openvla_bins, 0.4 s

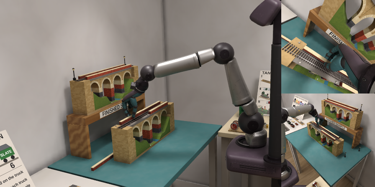R -46 108 1566, 11 97 21, -86 -1 51, 7, tips 15 36 124, 23 57 125, 6 57 126, -10 42 56, -22 42 51. Camera 643, -6 -97 -23

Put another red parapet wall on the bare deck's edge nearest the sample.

128 127 128 128 128 128 37 126 108 134 129 139 131 129 140 132 128 128 127 128 128 128
